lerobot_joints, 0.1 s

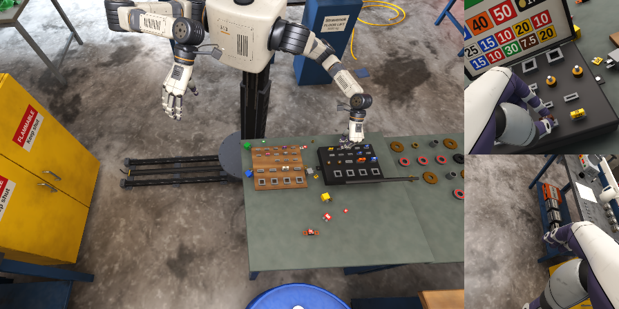R joints 113 18 -85 100 -103 93 -98, 520 20 1380, 0 0 -100, 100 0 0, 96, tips 15 -12 123, 21 106 124, 4 106 125, -13 107 122, -28 104 102. L joints -52 12 61 108 74 -53 -17, 138 571 964, 17 -21 -96, -80 -59 -1, 0, tips 15 -39 124, 17 -54 125, 6 -45 63, -10 -42 56, -22 -42 51. Torso joints 892. Base. Camera 943 439 2019, -43 -26 -86, -46 89 -4
{"right_j1.pos": 113.0, "right_j2.pos": 17.8, "right_j3.pos": -84.5, "right_j4.pos": 100.5, "right_j5.pos": -102.9, "right_j6.pos": 93.5, "right_j7.pos": -98.3, "right_grip.pos": 100, "right_thumb_x.pos": 15.0, "right_thumb_y.pos": -12.0, "right_thumb_z.pos": 123.1, "right_index_x.pos": 21.1, "right_index_y.pos": 105.6, "right_index_z.pos": 124.2, "right_middle_x.pos": 4.0, "right_middle_y.pos": 106.3, "right_middle_z.pos": 125.3, "right_ring_x.pos": -12.5, "right_ring_y.pos": 106.7, "right_ring_z.pos": 121.6, "right_little_x.pos": -28.1, "right_little_y.pos": 104.4, "right_little_z.pos": 102.2, "left_j1.pos": -52.1, "left_j2.pos": 11.6, "left_j3.pos": 61.2, "left_j4.pos": 108.3, "left_j5.pos": 73.9, "left_j6.pos": -53.1, "left_j7.pos": -16.5, "left_grip.pos": 0, "left_thumb_x.pos": 15.0, "left_thumb_y.pos": -38.8, "left_thumb_z.pos": 123.8, "left_index_x.pos": 16.6, "left_index_y.pos": -54.1, "left_index_z.pos": 125.1, "left_middle_x.pos": 6.4, "left_middle_y.pos": -45.0, "left_middle_z.pos": 63.1, "left_ring_x.pos": -10.4, "left_ring_y.pos": -42.1, "left_ring_z.pos": 56.0, "left_little_x.pos": -21.9, "left_little_y.pos": -41.7, "left_little_z.pos": 51.0, "t1.pos": 892.1, "forward.pos": 0.0, "left.pos": 0.0, "turn_left.pos": 0.0}

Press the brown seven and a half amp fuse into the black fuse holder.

{"right_j1.pos": 113.1, "right_j2.pos": 17.7, "right_j3.pos": -84.5, "right_j4.pos": 100.6, "right_j5.pos": -102.9, "right_j6.pos": 93.6, "right_j7.pos": -98.2, "right_grip.pos": 100, "right_thumb_x.pos": 14.9, "right_thumb_y.pos": -12.0, "right_thumb_z.pos": 123.1, "right_index_x.pos": 21.1, "right_index_y.pos": 105.6, "right_index_z.pos": 124.3, "right_middle_x.pos": 3.9, "right_middle_y.pos": 106.3, "right_middle_z.pos": 125.3, "right_ring_x.pos": -12.6, "right_ring_y.pos": 106.7, "right_ring_z.pos": 121.6, "right_little_x.pos": -28.1, "right_little_y.pos": 104.3, "right_little_z.pos": 102.2, "left_j1.pos": -52.0, "left_j2.pos": 11.5, "left_j3.pos": 61.0, "left_j4.pos": 108.3, "left_j5.pos": 73.5, "left_j6.pos": -52.8, "left_j7.pos": -16.6, "left_grip.pos": 0, "left_thumb_x.pos": 16.1, "left_thumb_y.pos": -50.0, "left_thumb_z.pos": 120.0, "left_index_x.pos": 18.2, "left_index_y.pos": -43.0, "left_index_z.pos": 121.2, "left_middle_x.pos": 6.4, "left_middle_y.pos": -44.9, "left_middle_z.pos": 63.0, "left_ring_x.pos": -10.1, "left_ring_y.pos": -41.9, "left_ring_z.pos": 56.3, "left_little_x.pos": -21.2, "left_little_y.pos": -41.0, "left_little_z.pos": 51.3, "t1.pos": 892.1, "forward.pos": 0.1, "left.pos": -0.1, "turn_left.pos": 0.0}
